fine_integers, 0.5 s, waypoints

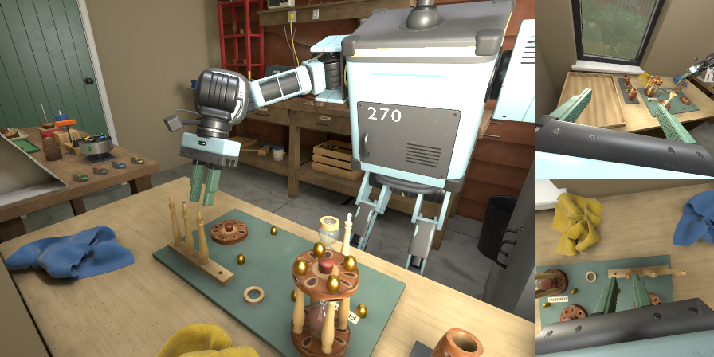R 648 -223 967, 36 4 -93, 11 -99 0, 25. L 297 481 1145, 87 -37 -32, -38 -92 3, 110. Base. Camera 962 191 1230, -72 -57 -40, -62 79 -1
64786,-22342,96702,-30637,-1664,-5776,2544,29689,48105,114516,23318,-4315,16536,11000,0,0,0

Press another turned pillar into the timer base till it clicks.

65329,-22821,95114,-30658,-1672,-5829,2544,29680,48143,114498,23316,-4313,16536,11000,-9,-9,-1
